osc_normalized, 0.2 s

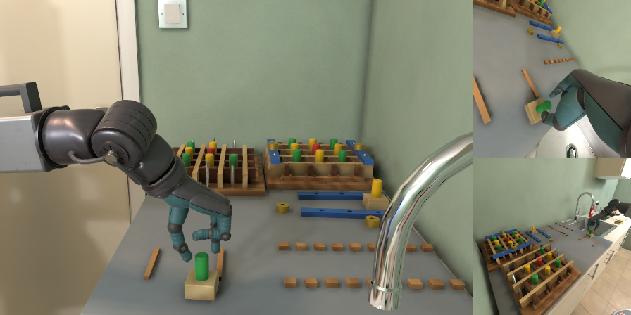R 673 -264 1001, 0 0 -100, 97 24 0, 16, tips 15 23 122, 15 71 123, 7 36 86, -8 31 78, -18 32 70. Base. Camera 555 -880 1338, 26 92 -29, 96 -27 1

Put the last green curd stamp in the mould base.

[0.003, 0.005, -0.057, 0.000, 0.000, 0.000, 0.67, 0.000, 0.000, 0.000, 0.000, 0.000, 0.000, 0.000, 0.000, 0.000, 0.000, 0.000, 0.000, 0.000, 0.000, 0.000, 0.000, 0.000, 0.000]
